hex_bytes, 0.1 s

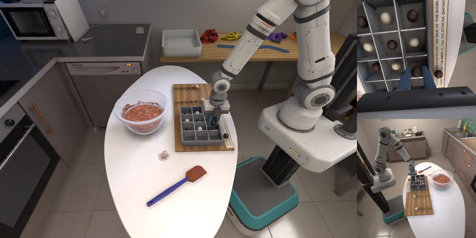R 172 608 622, 0 100 0, 100 0 4, 26. Base. Camera 688, 0 69 73, 100 -1 0

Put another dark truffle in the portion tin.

805805890800800800C4A800800800
